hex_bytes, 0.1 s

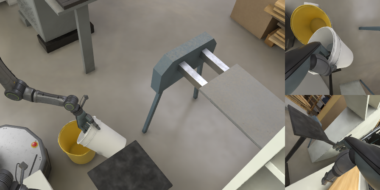R -210 1062 225, 31 93 -22, 93 -34 -14, 114, tips 18 -13 147, 25 124 148, 5 125 149, -15 125 145, -33 123 122. L -183 1633 865, 81 33 -49, 28 -95 -17, 0, tips 18 -47 147, 26 -63 149, 6 -62 149, -15 -61 144, -33 -72 129. Camera 2131, 5 82 57, 100 -6 0

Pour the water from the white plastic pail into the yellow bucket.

8027FE7FB8008008000008008008008008008008008008008008008008008008007FB7D17B876A7F97EFFF0800800800800800800800800800800800800800800800
